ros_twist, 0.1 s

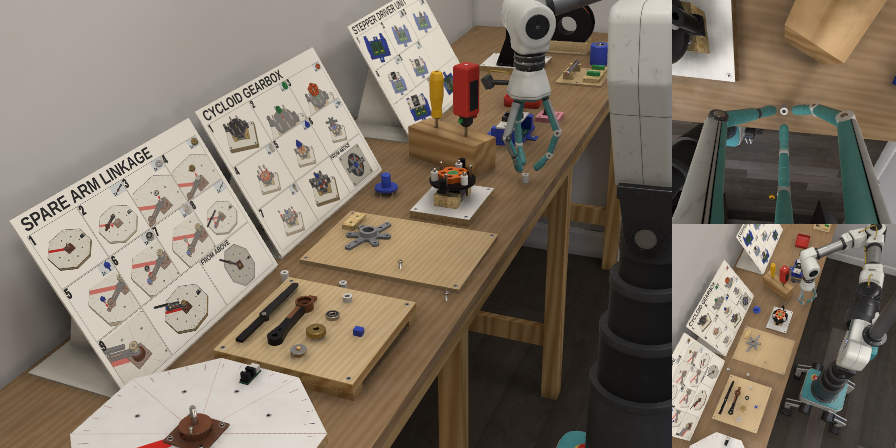R 317 -348 31, 0 0 -100, -37 -93 0, 28, tips 0 -20 199, 17 10 199, -18 10 200. Camera -207 1316 770, 46 -77 -44, -87 -48 -6

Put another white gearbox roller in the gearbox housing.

twist: {linear: {x: 0.002, y: -0.001, z: -0.026}, angular: {x: 0.00, y: 0.00, z: 0.00}}
gripper: {position: 0.028}
thumb: {thumb_x: 0.000, thumb_y: 0.000, thumb_z: 0.000}
index: {index_x: 0.000, index_y: 0.000, index_z: 0.000}
middle: {middle_x: 0.000, middle_y: 0.000, middle_z: 0.000}
